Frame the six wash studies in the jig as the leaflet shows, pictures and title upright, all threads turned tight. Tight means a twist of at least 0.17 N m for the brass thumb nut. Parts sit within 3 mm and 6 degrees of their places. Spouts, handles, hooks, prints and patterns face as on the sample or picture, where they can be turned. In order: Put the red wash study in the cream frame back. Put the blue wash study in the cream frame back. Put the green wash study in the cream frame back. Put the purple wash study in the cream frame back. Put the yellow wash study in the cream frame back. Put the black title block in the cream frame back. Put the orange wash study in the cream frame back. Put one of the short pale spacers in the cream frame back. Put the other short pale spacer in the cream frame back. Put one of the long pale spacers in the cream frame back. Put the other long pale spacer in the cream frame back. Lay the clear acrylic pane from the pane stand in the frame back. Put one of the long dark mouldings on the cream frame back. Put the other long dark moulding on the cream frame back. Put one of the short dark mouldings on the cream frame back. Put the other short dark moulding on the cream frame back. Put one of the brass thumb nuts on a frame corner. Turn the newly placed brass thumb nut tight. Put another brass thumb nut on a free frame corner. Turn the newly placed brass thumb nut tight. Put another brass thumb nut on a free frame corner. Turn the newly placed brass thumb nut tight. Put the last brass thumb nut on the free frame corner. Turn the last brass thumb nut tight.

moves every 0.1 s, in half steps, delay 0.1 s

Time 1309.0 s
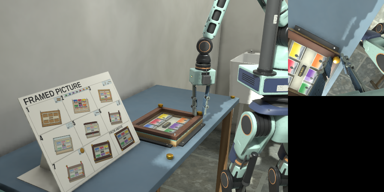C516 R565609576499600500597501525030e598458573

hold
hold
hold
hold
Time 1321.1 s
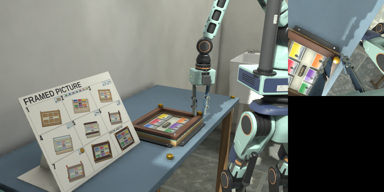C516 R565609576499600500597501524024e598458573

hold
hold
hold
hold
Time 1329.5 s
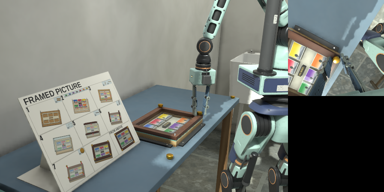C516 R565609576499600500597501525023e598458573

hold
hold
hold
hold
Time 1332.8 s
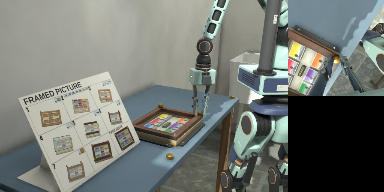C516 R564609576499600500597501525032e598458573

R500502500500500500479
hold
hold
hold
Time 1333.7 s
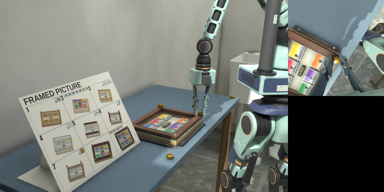C516 R565609576499600500597501525022e598458573

hold
hold
hold
R500502500500500500479
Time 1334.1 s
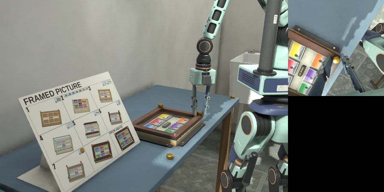C516 R565609576499600500597501525032e598458573

hold
hold
hold
hold
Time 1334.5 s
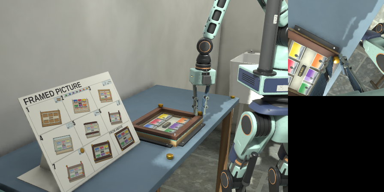C516 R565609576499600500597501525022e598458573

hold
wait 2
R500500500500500500510
hold
hold
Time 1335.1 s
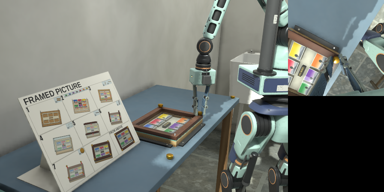C516 R565609576499600500597501525026e598458573

hold
R500502500500500500479
hold
hold
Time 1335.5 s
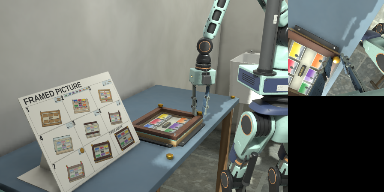C516 R565609576499600500597501525030e598458573

hold
hold
hold
hold
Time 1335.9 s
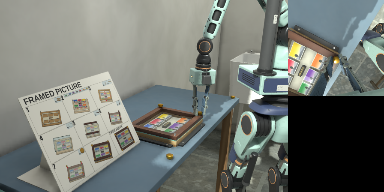C516 R565609576499600500597501525022e598458573

hold
R500500500500500500510
hold
hold
hold
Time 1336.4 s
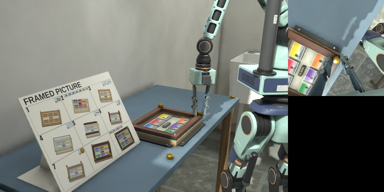C516 R564609576499600500597501525032e599458573

R500502500500500500479
hold
hold
hold
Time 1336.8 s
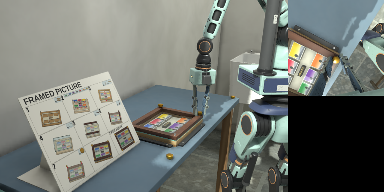C516 R565609576499600500597501525023e598458573

hold
hold
hold
hold
R500500500500500500510
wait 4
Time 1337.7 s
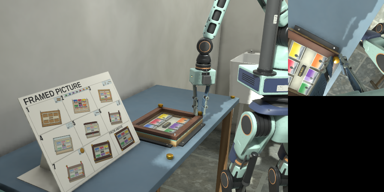C516 R565609576499600500597501525022e598458573

hold
hold
hold
R500502500500500500479
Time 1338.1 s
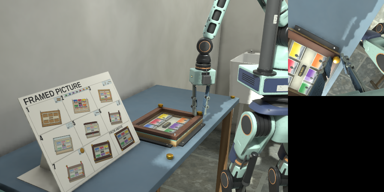C516 R565609576499600500597501525032e599458573

hold
hold
hold
hold
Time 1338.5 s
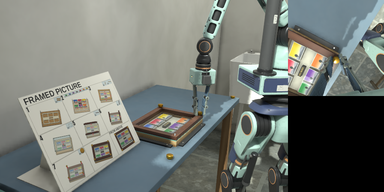C516 R565609576499600500597501525022e598458573

hold
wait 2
R500500500500500500510
hold
hold
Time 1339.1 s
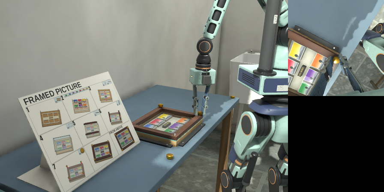C516 R564609576499600500597501525028e598458573

hold
R500502500500500500479
hold
hold
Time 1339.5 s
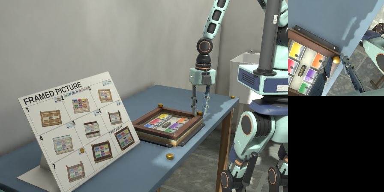C516 R565609576499600500597501525026e598458573

hold
hold
hold
hold
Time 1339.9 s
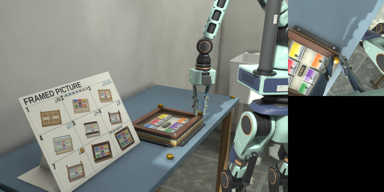C516 R565609576499600500597501525022e598458573

hold
R500500500500500500510
hold
hold
hold
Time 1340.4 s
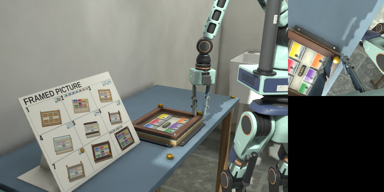C516 R564609576499600500597501525032e598458573

R500502500500500500490
R500502500500500500479
hold
hold
